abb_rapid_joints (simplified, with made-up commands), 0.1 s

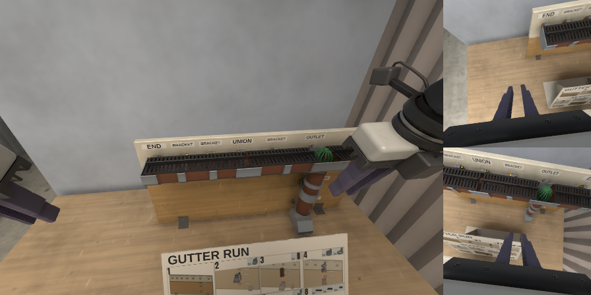R joints 114 71 -83 130 98 -98 60, 387 -280 395, 34 0 -94, 0 -100 0, 22. L joints 115 71 -85 131 -82 97 -119, 387 279 394, 34 1 -94, 1 -100 -1, 22. Torso joints 388. Base. Camera 159 -10 658, 83 -9 -54, -11 -99 0
T_ROB_R: MoveAbsJ [113.8,70.9,-82.8,130.4,98.2,-97.5,60.0], v10, fine, tool0;
T_ROB_R: g_MoveTo 21.7;
T_ROB_L: MoveAbsJ [115.4,70.8,-84.6,131.1,-82.0,97.1,-119.0], v10, fine, tool0;
T_ROB_L: g_MoveTo 21.8;
Set_torso [388.1];
Set_base [0.0,0.0,0.0];

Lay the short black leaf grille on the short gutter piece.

Stop;
